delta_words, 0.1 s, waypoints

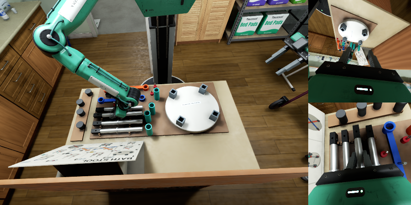R -272 724 397, -67 74 -2, -4 0 100, 22. L 461 452 449, -63 76 -14, 22 0 -98, 56. Base. Camera 766, -5 84 54, 100 5 0

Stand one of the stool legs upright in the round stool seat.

R right 10 up 70 tipaway 0 close 21 L right 1 away 1 tipaway 0 B500501500
